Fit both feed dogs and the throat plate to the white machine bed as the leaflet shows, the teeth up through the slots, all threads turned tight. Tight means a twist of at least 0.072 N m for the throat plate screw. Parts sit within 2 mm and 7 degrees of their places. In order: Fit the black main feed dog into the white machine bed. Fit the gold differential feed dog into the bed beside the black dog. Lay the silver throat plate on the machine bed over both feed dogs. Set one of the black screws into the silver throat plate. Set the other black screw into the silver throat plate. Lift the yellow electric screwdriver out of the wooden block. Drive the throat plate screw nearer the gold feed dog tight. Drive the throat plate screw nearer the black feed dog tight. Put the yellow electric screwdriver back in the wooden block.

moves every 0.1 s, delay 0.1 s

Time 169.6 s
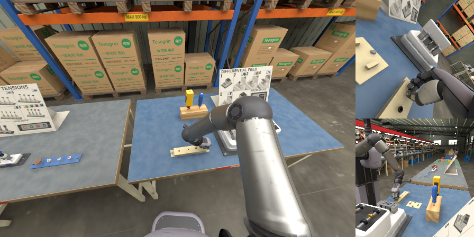C547 R536653341500600504599499516003t513532604i520547605m505547604r491534553e542548304

hold
hold
R499499499
R499497499
hold
R499496498
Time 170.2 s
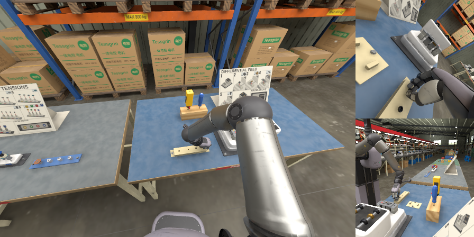C547 R536653341500600504599499516003t513532604i520547605m505547605r491535551e542548303

R499496497
R499495497
R499490498t500502500m500498499
R500484499i499498499
R502479501e509487494
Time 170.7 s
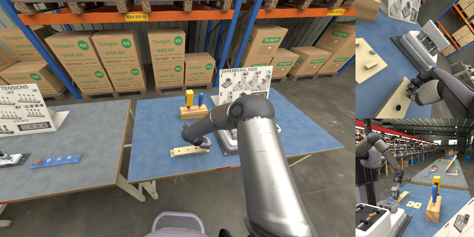C547 R536651340500600504599500516003t513532604i520547605m505547605r491535551e542546303

R506476504
R517473512499500500500t501503499
R529469521
R539466529
R545462533499500500500e530490489
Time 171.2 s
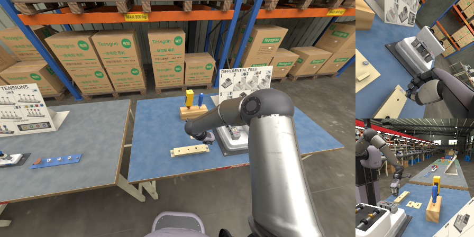C547 R541641343500600504599500516003t513532604i519547605m506547604r491535551e547540300

R548461535e530494490
R549461535499500500500e527497491
R551468537499500499500e523505496
R551477537499500499500
R548490534
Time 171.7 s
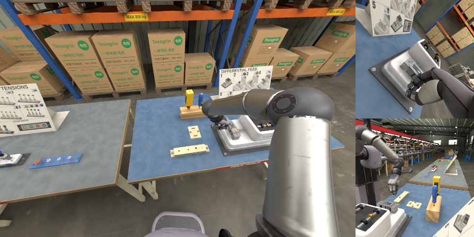C547 R557628356499600502599500516003t513532604i519547605m506547604r491535551e558538296

R542500530499500499500
R532504523
R522504516
R513503509
R507502505
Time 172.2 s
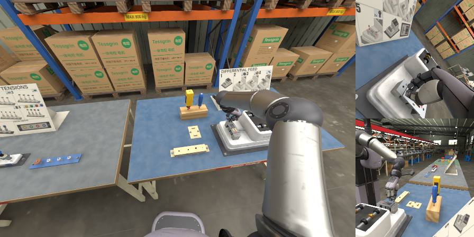C547 R576625369500600500599500516003t513532604i519547605m505547604r491535551e562546298

R503500502
Rt499503499
hold
hold
hold
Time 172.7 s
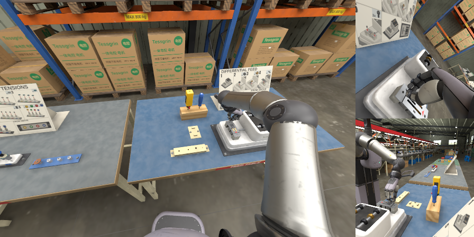C547 R578626371501600500599499516003t513532604i519547605m506547604r491535551e562548299

hold
R498499499
hold
hold
Rr500499500
hold
hold
Rr500499500
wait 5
R498502500
R497505501
